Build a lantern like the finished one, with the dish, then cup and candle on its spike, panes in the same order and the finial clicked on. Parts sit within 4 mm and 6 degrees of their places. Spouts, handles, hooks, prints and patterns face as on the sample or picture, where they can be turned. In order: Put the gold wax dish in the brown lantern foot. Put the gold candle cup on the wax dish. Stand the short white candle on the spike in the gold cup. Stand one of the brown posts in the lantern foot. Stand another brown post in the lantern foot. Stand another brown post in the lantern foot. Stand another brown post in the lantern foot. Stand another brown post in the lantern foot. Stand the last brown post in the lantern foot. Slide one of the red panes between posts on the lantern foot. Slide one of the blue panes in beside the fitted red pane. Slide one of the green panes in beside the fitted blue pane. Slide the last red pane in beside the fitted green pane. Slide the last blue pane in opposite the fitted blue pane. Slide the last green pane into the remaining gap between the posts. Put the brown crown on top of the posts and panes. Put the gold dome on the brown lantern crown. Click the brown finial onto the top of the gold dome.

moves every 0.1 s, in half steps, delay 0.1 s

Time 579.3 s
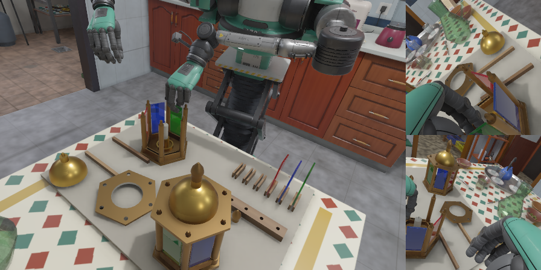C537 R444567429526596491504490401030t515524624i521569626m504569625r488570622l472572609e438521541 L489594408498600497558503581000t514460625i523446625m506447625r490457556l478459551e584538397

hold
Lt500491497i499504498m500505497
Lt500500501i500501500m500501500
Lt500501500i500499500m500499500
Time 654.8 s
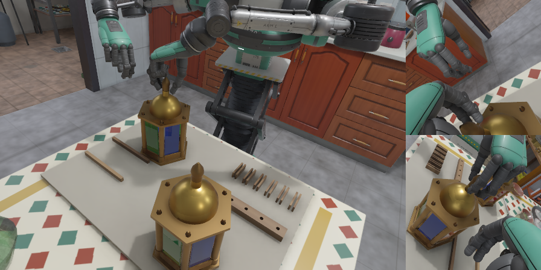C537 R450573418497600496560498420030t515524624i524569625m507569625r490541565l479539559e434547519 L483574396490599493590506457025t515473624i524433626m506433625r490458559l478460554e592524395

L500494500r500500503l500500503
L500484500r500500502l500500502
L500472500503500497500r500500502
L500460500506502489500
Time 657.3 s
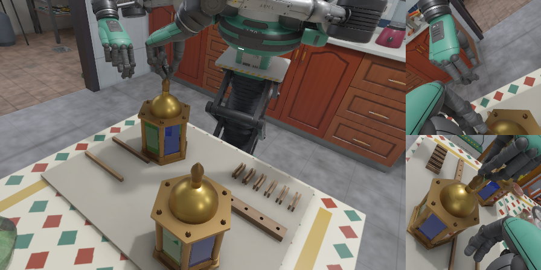C537 R450574418497600496560498420030t515524624i524569625m507569625r490541565l479539559e434547519 L483564396499600499590500457000t515462625i524450625m506450625r490459566l479461559e586520396

L500512500501500498500t501485494i498507497m500506496r500500498l500500499
L502516501t503474488i496512494m499512493r500500497l500500497
L502518501t502478490i497511495
L501524498t501484494i498508497m499507497r500500497l500500497e503502500
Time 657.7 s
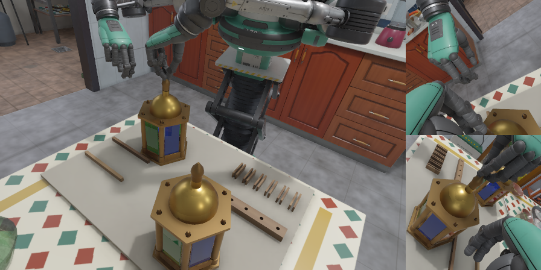C537 R450573418497600496560498420030t515524624i524569625m507569625r490541565l479539559e434547519 L483565396499600500590501457000t516457623i523451625m506453623r490459564l479461557e586521396

L500526497t501491497i498505499m500504499r500500497
Lt500497499i498501500m501501500l500499499
hold
Lt501494498m501500500r500500501l500500501
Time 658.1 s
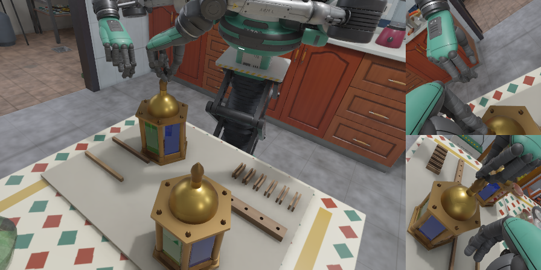C537 R450573419497600496560498420030t515524624i524569625m507569625r490541565l479539559e434547518 L483566396499600500590501457000t515458624i524452625m506454623r490459561l479460555e586520396

Lt501492497i499502499
Lt501490497m500501500
Lt501489496i499502499m499502499
Lt501488496i499503498m499503498r499499499l501500499
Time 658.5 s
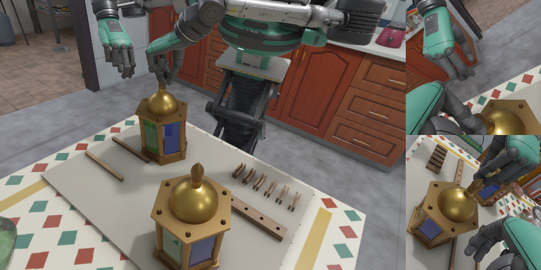C537 R450574418497600496560498420030t515524624i524569625m507569625r490541565l479539559e434547518 L483568396500600500590500457000t515458624i523453625m506452624r490459562l478460556e586521396

Lt502487495
Lt501494499i500500499m500501500r500500497l501499498
Lt501498499i501498500m500499501r500499497l500499498
Lt500498499m500498501r500499499
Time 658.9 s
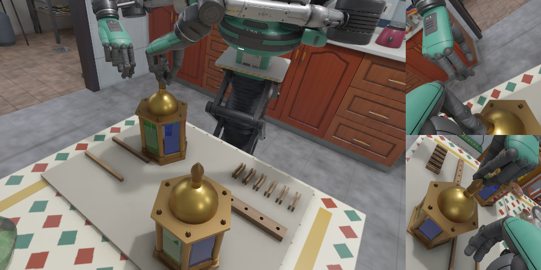C537 R450573418497600496560498420030t515524624i524569625m507569625r490541565l479539559e434547519 L483568396500600500590500457000t514459624i523453624m506452624r490459559l479460554e586521396

Lt500499499i501497501r500500501l500500501
Lt500497499r500501502
hold
L500496500
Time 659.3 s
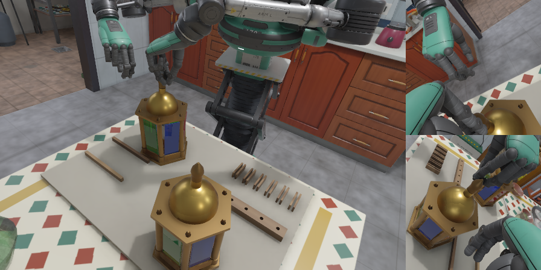C537 R450573418497600496560498420030t515524624i524569625m507569625r490541565l479539559e434547519 L483568396500600500590500457000t514459624i523452625m506451625r490459561l478460555e586521396

L500490500t500498499i501498500
L499484502i501498500
L500480503
L502482501
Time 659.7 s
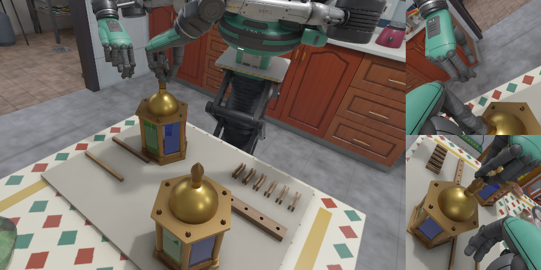C537 R450574418497600496560498420030t515524624i524569625m507569625r490541565l479539559e434547519 L483566396500600500590500457000t514459623i524452625m506451625r490459561l478460555e586520396

L503484500
L500490500
Li501497500
Lt499498499
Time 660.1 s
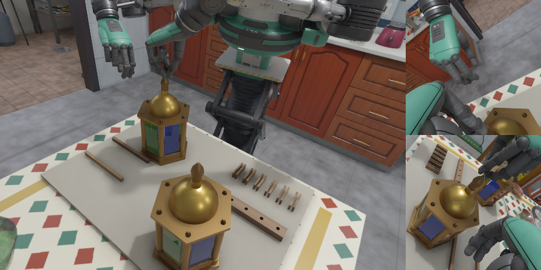C537 R450573418497600496560498420030t515524624i524569625m507569625r490541565l479539559e434547519 L483563396500600500590500457000t514459623i524452625m506451624r490459561l478460555e586519397

hold
hold
hold
hold
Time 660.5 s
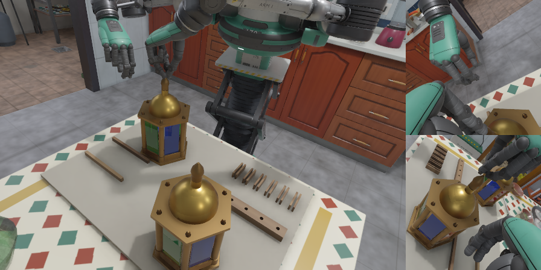C537 R450573418497600496560498420030t515524624i524569625m507569625r490541565l479539559e434547519 L483563396500600500590500457000t514459623i524452625m506451624r490459561l478460555e586519397

hold
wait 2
Lt499499499i502494501m500499500
Lt499501500i502494501m500496501r500500501l500501501
Lt499504500i502493501m500493501r500501503l500500502
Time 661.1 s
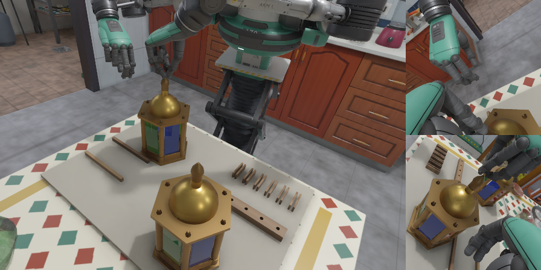C537 R450573418497600496560498420030t515524624i524569625m507569625r490541565l479539559e434547519 L483563396500600500590500457000t514459623i524451625m506451624r490459561l478460555e586519397

Lt499506501i502490502m500492502r500501505l500500502
Li502489502m500495501r500500504
Lt501502501i501490501m500498500r500500502l500500502
Li500493500
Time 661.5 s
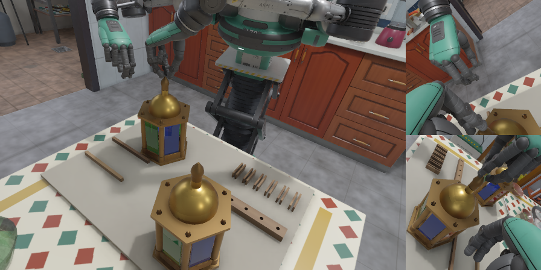C537 R450573418497600496560498420030t515524624i524569625m507569625r490541565l479539559e434547519 L483564396500600500590500457006t513464624i525445627m506443626r490460566l478460557e586519397

L497502500t501499500i500495500
L495506503l501501501
L496510502i499502498m500501500l501501501
L499514502
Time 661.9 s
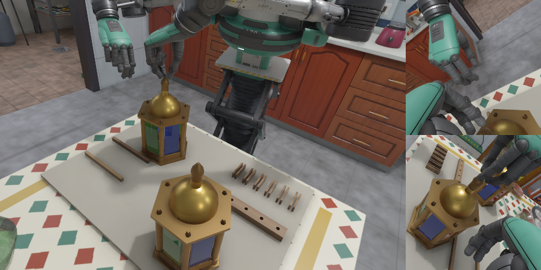C537 R450573418497600496560498420030t515524624i524569625m507569625r490541565l479539559e434547519 L482564396500600500590500457008t514464624i525440627m506443626r490460566l479460559e585520397

L500516500t501499501i499503499m501501500
L501516498t501500501
L501518498t501495498i499503499m500504498
L503520500t501492497r500500497l500500498
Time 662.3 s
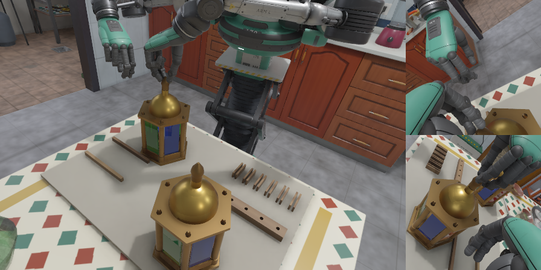C537 R450573418497600496560498420030t515524624i524569625m507569625r490541565l479539559e434547519 L482566396499600500590501457008t515465625i524443626m507442626r490460566l479461559e585521397

hold
Lm500505498r500500497l500500497
Lt501493498r500500497
Lr500499498l500499498
hold
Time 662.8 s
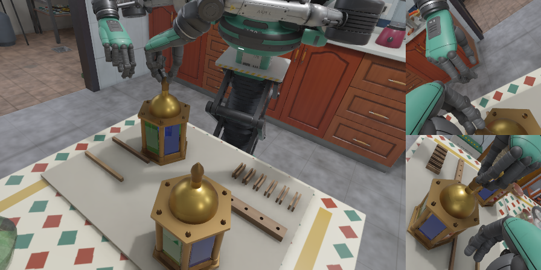C537 R450573419497600496560498420030t515524624i524569625m507569625r490541565l479539559e434547519 L482567396499600500590501457007t514465624i524444625m506442626r490460561l478460555e586521396

hold
L501520498
L501522498
L503526500
L503528500
Ll501500501
hold
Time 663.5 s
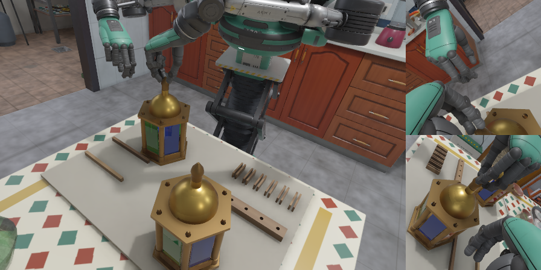C537 R450573419497600496560498420030t515524624i524569625m507569625r490541565l479539559e434547519 L482567396498600500590501457007t514465624i524444625m506442625r490459561l478460555e586522396

hold
L501520498
L501514498r500500501
L501506498
L503502500
L503500500
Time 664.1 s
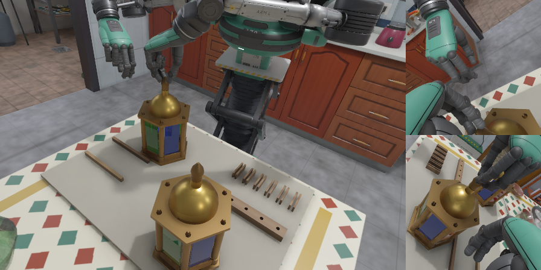C537 R450573418497600496560498420030t515524624i524569625m507569625r490541565l479539559e434547518 L482567396499600500590501457007t514465624i524444625m506442626r490459562l479460556e585522396

hold
hold
hold
Lt501497499i500502499m500503499
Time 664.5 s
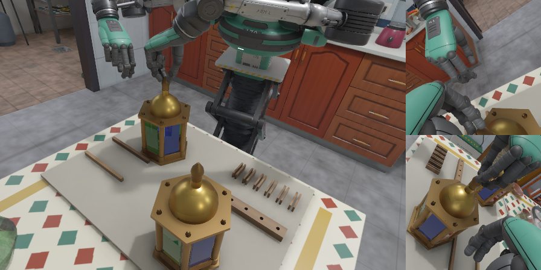C537 R450573418497600496560498420030t515524624i524569625m507569625r490541565l479539559e434547519 L482567396500600500590500457007t514465624i524443625m506442626r490459562l479460556e586521396

Lt499500500i500501500m500500501
Lt500501500i500499500m500499500
Lt500502500i500498500m500498500
Lt500502500i500497500m500497500
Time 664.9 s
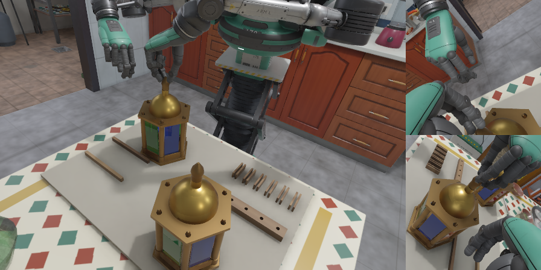C537 R450573418497600496560498420030t515524624i524569625m507569625r490541565l479539559e434547519 L482567396500600500590500457010t514466624i524442625m506441626r490459562l479460556e586521396

L500502500t500503500i500497500m500496500
Lt501505500i500492500m500492499r500500501l500501501
Li500492500m500494499r500500502l500500502
Li500496500m500497499l500500502
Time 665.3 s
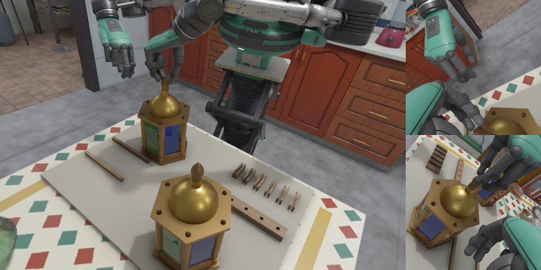C537 R450573418497600496560498420030t515524624i524569625m507569625r490541565l479539559e434547519 L482567396500600500590500457022t515471624i524435625m506434625r490460563l479460557e585521396

Lr500500502l500500502
L500502500m500501500
L502504501r500500501l500501501
L500508503e504494501
L500508503e504494501
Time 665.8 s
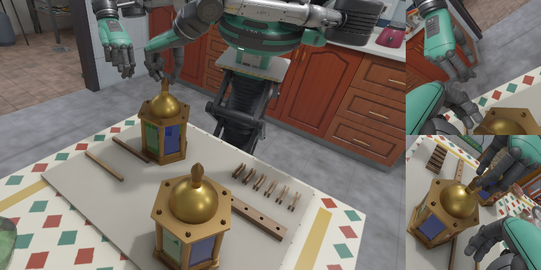C537 R450573418497600496560498420030t515524624i524569625m507569625r490541565l479539559e434547519 L482567396500600500590500457023t515472624i524434625m506434625r491460565l479461559e586522396

L500506500
L500502500
hold
hold
